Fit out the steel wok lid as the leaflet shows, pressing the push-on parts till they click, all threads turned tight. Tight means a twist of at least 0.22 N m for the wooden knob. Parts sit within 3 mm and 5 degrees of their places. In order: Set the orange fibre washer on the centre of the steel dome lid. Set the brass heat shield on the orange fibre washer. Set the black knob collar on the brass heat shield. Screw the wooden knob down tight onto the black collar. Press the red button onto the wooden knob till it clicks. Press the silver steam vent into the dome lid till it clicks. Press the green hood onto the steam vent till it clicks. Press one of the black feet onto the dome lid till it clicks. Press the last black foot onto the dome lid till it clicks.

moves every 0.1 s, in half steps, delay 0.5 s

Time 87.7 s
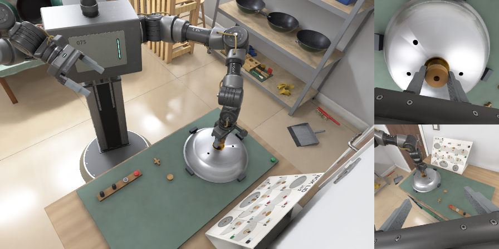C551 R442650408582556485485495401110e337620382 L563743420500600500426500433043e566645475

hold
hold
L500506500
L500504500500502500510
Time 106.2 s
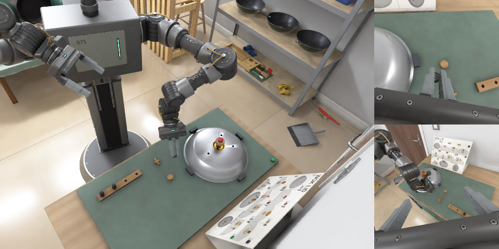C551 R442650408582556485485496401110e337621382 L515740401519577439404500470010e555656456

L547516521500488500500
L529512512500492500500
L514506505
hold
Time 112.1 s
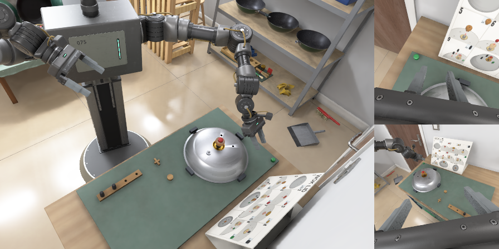C551 R442650408582556485485495401110e337620382 L611733412550575457434500425040e575657500

L519530502498496499500
L506514502
hold
hold
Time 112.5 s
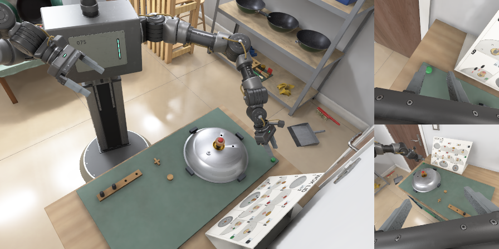C551 R442650408582556485485496401110e337620382 L629746413555574461441500419043e574664493

L498500499
hold
hold
L502508497500500500496
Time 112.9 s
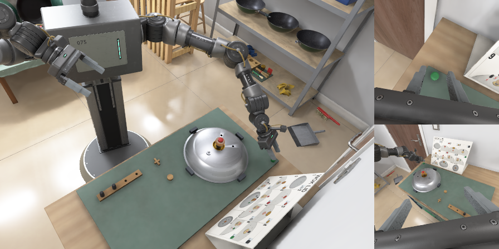C551 R442650408582556485485496401110e337620382 L634753414556574462444500417043e572669489

L508518493500500500491
L508532493
L506538495
L504534498
L502522501
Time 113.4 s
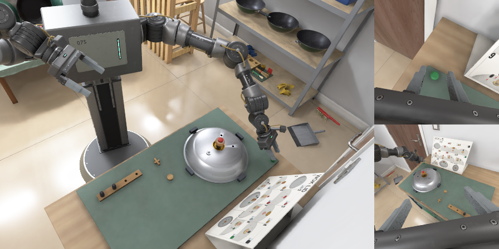C551 R442650408582556485485496401110e337620382 L634753414556573462444500417043e572669489

L500510500
hold
hold
L500498500500498500466
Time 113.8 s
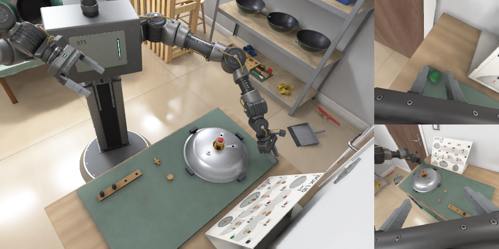C551 R442650408582556485485496401110e337620382 L635760412556574462444500417034e570674486

hold
L500498500500500500500
hold
hold
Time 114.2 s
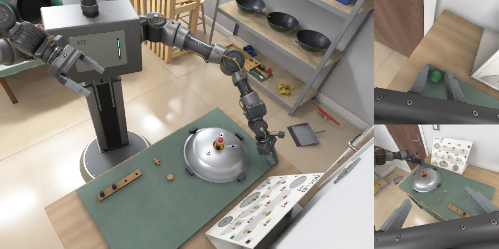C551 R442650408582556485485496401110e337620382 L635762413556573462444500417034e570676484

hold
hold
hold
L497490500
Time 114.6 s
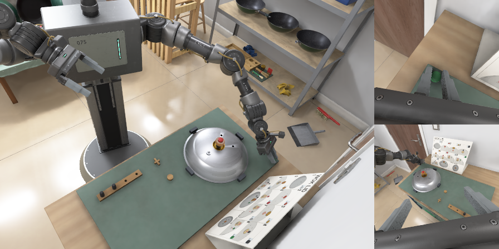C551 R442650408582556485485496401110e337620382 L635762412556574462444500417020e570676484

L494478501
L484456501500504500500
L472438501500506500500
L460418502500508500500
L452406500500510500500e517434546
L442404500500512500500
L432408500502512501500
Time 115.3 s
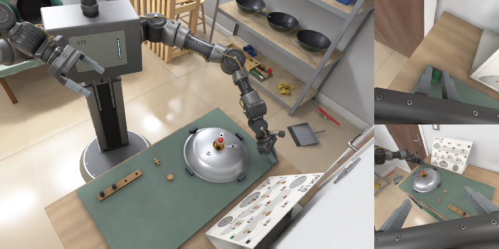C551 R442650408582556485485496401110e337620382 L635760413556573462444500417020e570675485

L419422500500512503500
L406438500500512503500
L395460502500512500500
L389478502500512500500e501480506
